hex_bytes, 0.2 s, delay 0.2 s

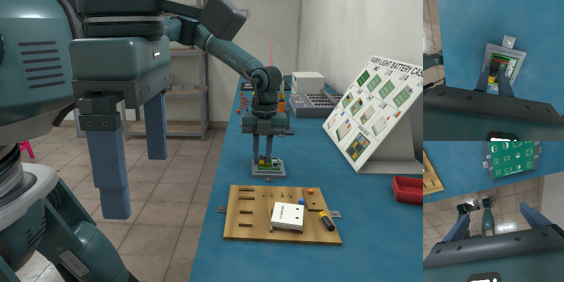R -70 127 283, 0 100 0, -11 0 -99, 110. L 128 334 819, -2 100 2, 99 2 -12, 20. Base. Camera 1172, -1 33 94, 100 2 0

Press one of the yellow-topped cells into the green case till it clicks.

8008008008008008000008037FC7A9800800800D1E800800800
